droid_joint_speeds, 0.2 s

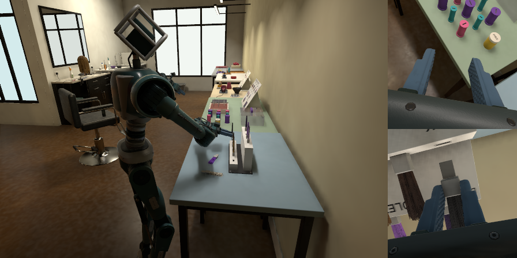R joints 46 5 -84 81 -25 -104 -79, 535 -54 99, 83 -49 -28, 51 86 1, 21. L joints -13 49 33 134 37 -84 -150, 413 462 268, 74 27 -62, 34 -94 0, 44. Torso joints 499. Base. Camera -149 -1133 619, 36 86 -36, 92 -39 -2

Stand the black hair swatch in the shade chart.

[-0.01, 0.00, 0.00, -0.06, 0.00, 0.05, 0.03, 0.91, 0.00, 0.00, 0.00, 0.00, 0.00, 0.00, 0.00, 0.60, 0.000, 0.000, 0.000, 0.00]
